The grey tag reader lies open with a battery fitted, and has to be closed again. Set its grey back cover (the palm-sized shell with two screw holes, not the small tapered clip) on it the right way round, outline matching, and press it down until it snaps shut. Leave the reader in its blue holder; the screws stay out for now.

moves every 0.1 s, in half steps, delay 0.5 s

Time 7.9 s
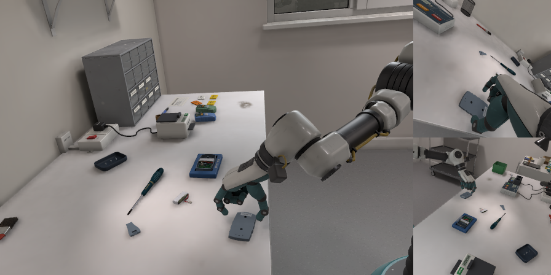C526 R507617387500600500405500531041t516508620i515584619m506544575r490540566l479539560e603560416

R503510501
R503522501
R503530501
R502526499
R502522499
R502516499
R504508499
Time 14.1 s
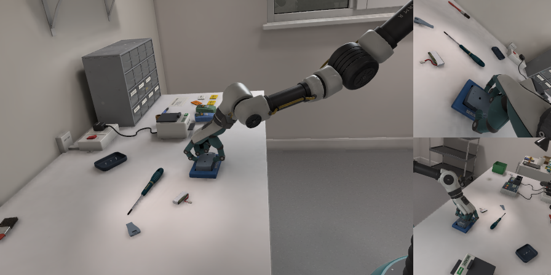C526 R487621455500600500402500519028t516518607i516578608m506545563r490543556l478541551e590557456

Rt500497502i499503505
Rt499495504i499504507
hold
Ri500502503
R504488501i500503502
R503478501i500503502
R502470499
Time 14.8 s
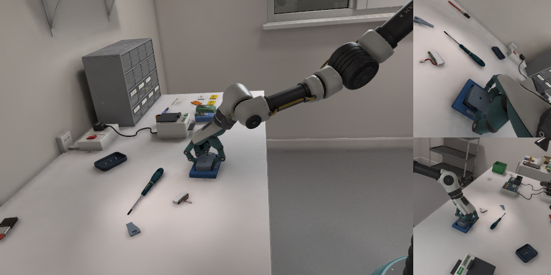C526 R486622455500600500402500519031t516517607i516580610m506545563r490543556l478541551e590557456

R504472499t500499502i500499498m500499505r500498504l500500503
R506480498500498500500m500500506r500499503l500499503
Ri500499498m500500506r500498506l501498506
Rm500500506r500500504
Rm500499505r500500504l500500503
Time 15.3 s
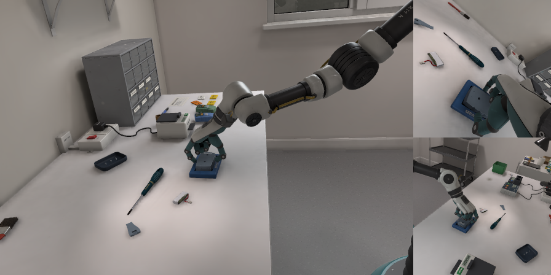C526 R487620455500600500402500519037t515512611i515583616m506545563r490543556l478541551e590558457

Rr500500502l500500502
R501494502t502511494i502489494m500500502r500499503l500500502
R501496504t502512494m500500501
R500498506i501491495
R502500508t500502498i500496499
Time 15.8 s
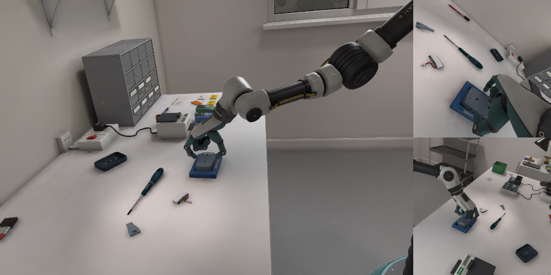C526 R487617455500600500402500518037t515511613i515582614m506544572r490541563l479539557e591558458

R500500508t500500499
R502502508
R502502506t500499500
R503502503t500502500i501497499m500500499r500500499l500500499
R503502501i500500499m501500500r500500501l501500500
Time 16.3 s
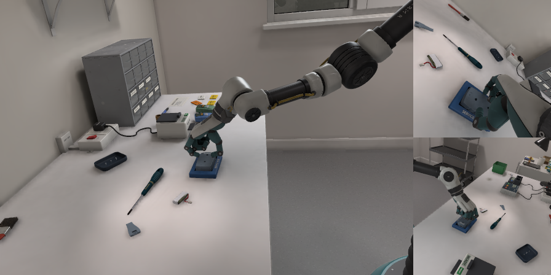C526 R486618456500600500402500518020t517522607i517571608m506544574r490540566l478539559e591558458

R504504499i500498499m500500499r500500499
R504508499i499501500m500500501r500500501
R504512499i500501501
R504512499
R506518500
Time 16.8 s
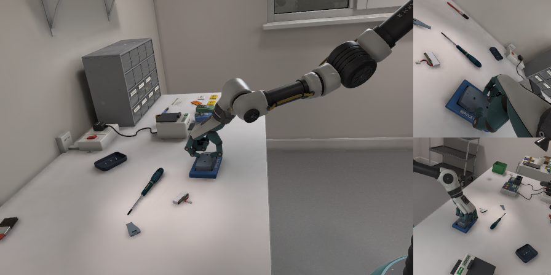C526 R486619457500600500402500518018t517523606i517568607m506544574r490540565l478539559e590557458

R506520500i499502501
R506522500i499502502
Rt500500502
Ri499503502
R506518500t501499503i499504503
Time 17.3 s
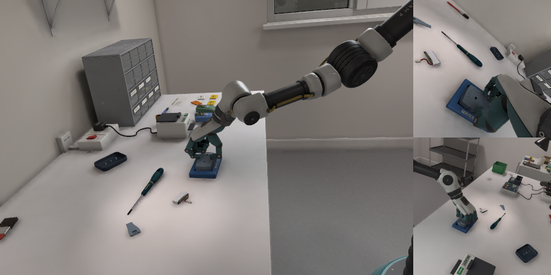C526 R486621457499600500402499518016t517525606i517568607m506544575r490540566l479539559e589557457

R506510500
R506500500t501498503
R506488498i499504503
R506484498t501497502i499504503
R506486498
Rt499500499i500499499
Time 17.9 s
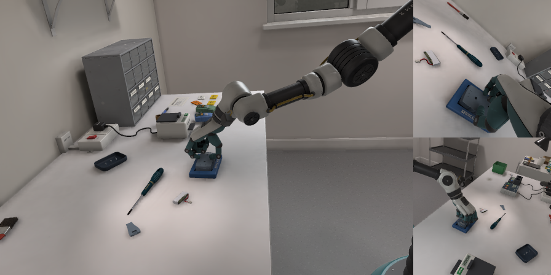C526 R486621457499600500402499518015t517526605i517567606m506544575r490540566l479539559e589556456

hold
Ri501498498
R502492499t500495499i500505499
R502476499t498487507i498515510
R502458499t498484513i498513513
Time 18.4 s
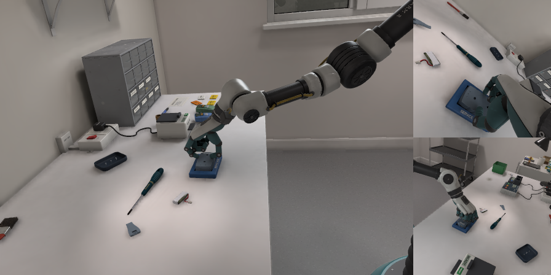C526 R486619457500600500402500518019t518524608i516572610m506544575r490540566l479539559e590557458

R506444500t498488512
R510442499i500505504
R515440500t499499502
R518442499
R518446499t501499501
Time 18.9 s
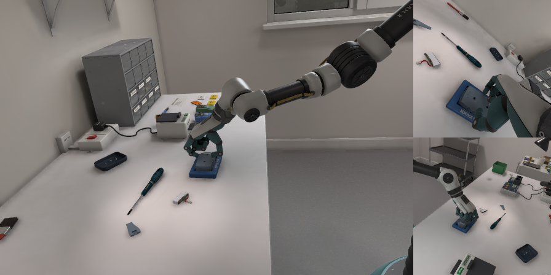C526 R486618457500600500402500518027t516519609i516577612m506544575r490540566l479539559e590557459

R516454499
R512470498
Rt500499500
hold
hold
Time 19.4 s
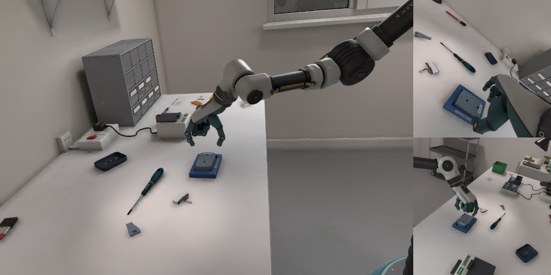C526 R488605457500600500402500518044t514507621i515588622m506544575r490540566l479539559e593557466

R502496499
hold
hold
hold
Rt499500500
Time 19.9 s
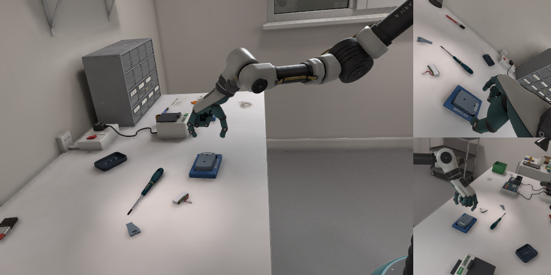C526 R490599457500600500402500518045t515506622i515588622m506544575r490540566l479539559e594557470

hold
hold
hold
hold
hold
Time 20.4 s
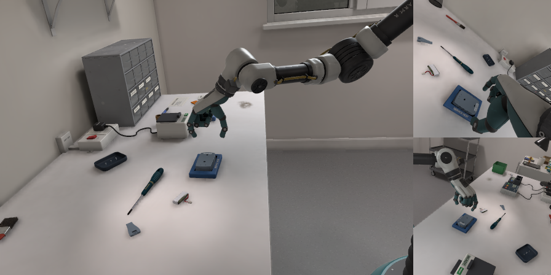C526 R490599457500600500402500518045t515506621i515588622m506544575r490540566l479539559e593557470

done
